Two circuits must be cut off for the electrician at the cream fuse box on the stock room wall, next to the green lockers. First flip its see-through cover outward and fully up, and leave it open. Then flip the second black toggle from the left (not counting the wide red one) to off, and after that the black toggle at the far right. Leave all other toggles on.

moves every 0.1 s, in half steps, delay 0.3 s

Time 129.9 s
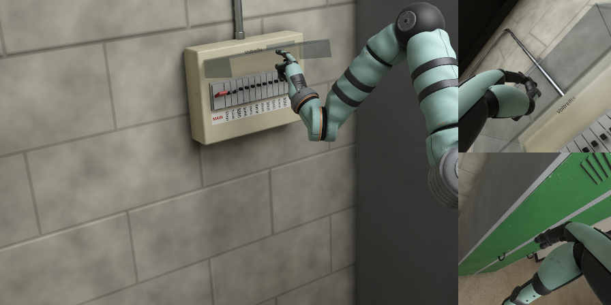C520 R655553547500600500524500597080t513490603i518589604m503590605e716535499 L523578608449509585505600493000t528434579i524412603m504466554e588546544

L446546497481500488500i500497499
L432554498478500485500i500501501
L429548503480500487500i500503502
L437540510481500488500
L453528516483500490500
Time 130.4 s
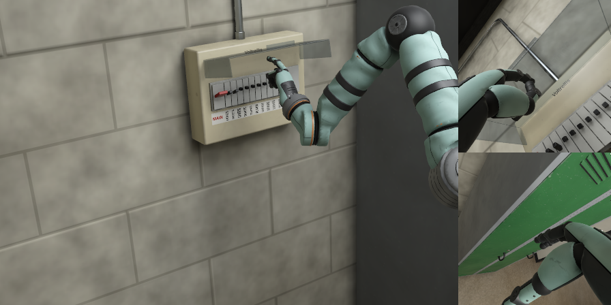C520 R656553547500600500523500597080t513490603i518589604m503590605e715535499 L515586608449519584510598484000t528434579i525405600m504466554e582548544

L467516519485500492500e469508493
L482512516
L492514512499500499500
L496522507
L499530501
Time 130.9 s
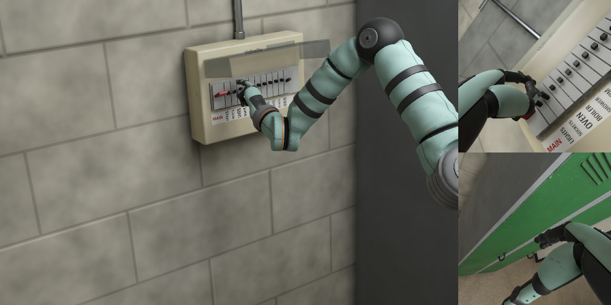C520 R655553547500600500523500597080t513490603i518589604m503590605e716535499 L499598612452539579520592467000t528434579i525408602m504466554e568553544

L501532499
L501534499
L500524500i499508504
L499510501i499509504
Li499512504
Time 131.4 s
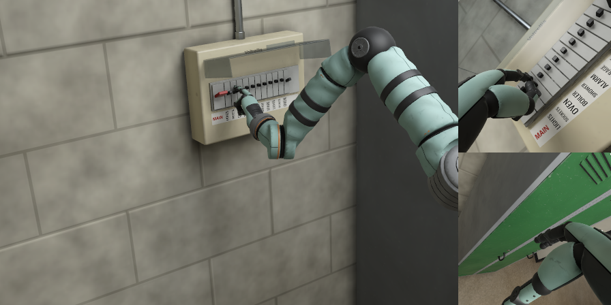C520 R656553546500600500523500597080t513490603i518589604m503590605e716535499 L498605614452538579520592468000t528434579i525397597m504466554e565558548

Li499514505
L501498499
L507484493i499515506
L515470487i499515506
L531460487497502500500i499512504
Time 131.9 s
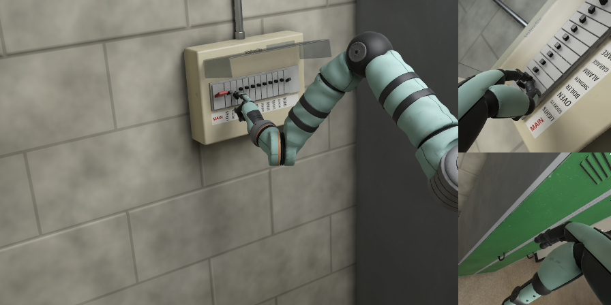C520 R656553546500600500524500597080t513490603i518589604m503590605e715535499 L498607614452538579520593468000t528434579i525400598m504466554e565559549

L551454492500506500500e533460476
L573460509500510500500i500496499e539466481
L586472527500512500500i501492498e544478494
L587482541500514500500e540490504
L585490550500514500500e534496507
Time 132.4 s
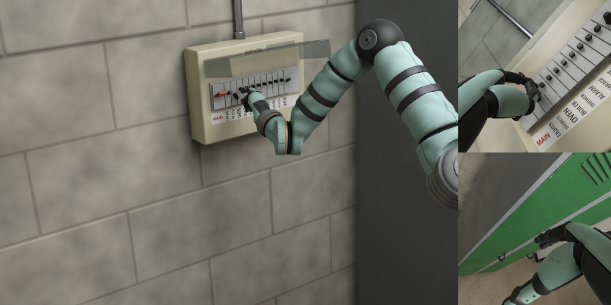C520 R655553547500600500524500597080t513490603i518589604m503590605e716535499 L504600612454539580520592466000t528434579i524416604m504466554e571551545

L572494552500514500500i500498499e526502510
L558498552500512500500
L538500548500510500500e524518527
L520504540e529530537
L507510528501504501500e522532536
